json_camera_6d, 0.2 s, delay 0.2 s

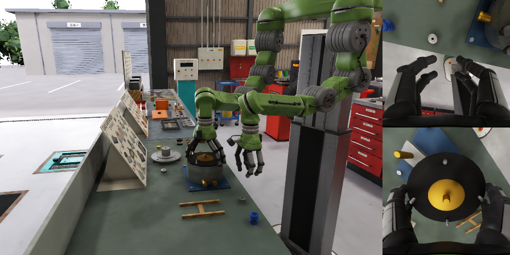R 58 131 1084, 1 96 28, 81 15 -57, 126, tips 19 -80 143, 18 81 142, -18 81 143, -18 -80 143. L 212 159 961, 2 96 28, -35 -25 90, 37, tips 19 26 147, 18 -26 147, -18 -26 147, -18 26 147. Base. Camera 519, -1 -96 -28
{"right": {"position": [0.058, 0.131, 1.084], "rotation": [0.593, -0.229, 0.772, 0.805, 0.153, -0.573], "gripper": 0.126, "thumb": [0.019, -0.080, 0.143], "index": [0.018, 0.081, 0.142], "middle": [-0.018, 0.081, 0.143], "ring": [-0.018, -0.080, 0.143]}, "left": {"position": [0.212, 0.159, 0.961], "rotation": [-0.935, 0.113, -0.336, -0.355, -0.253, 0.900], "gripper": 0.037, "thumb": [0.019, 0.026, 0.147], "index": [0.018, -0.026, 0.147], "middle": [-0.018, -0.026, 0.147], "ring": [-0.018, 0.026, 0.147]}, "base": [0.000, 0.000, 0.000]}

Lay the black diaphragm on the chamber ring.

{"right": {"position": [0.057, 0.131, 1.084], "rotation": [0.586, -0.231, 0.777, 0.810, 0.151, -0.566], "gripper": 0.126, "thumb": [0.019, -0.084, 0.141], "index": [0.018, 0.085, 0.140], "middle": [-0.018, 0.084, 0.141], "ring": [-0.018, -0.083, 0.141]}, "left": {"position": [0.214, 0.200, 0.875], "rotation": [-0.941, 0.103, -0.324, -0.340, -0.257, 0.905], "gripper": 0.037, "thumb": [0.019, 0.027, 0.147], "index": [0.018, -0.027, 0.147], "middle": [-0.018, -0.027, 0.147], "ring": [-0.018, 0.026, 0.147]}, "base": [0.000, 0.000, 0.000]}
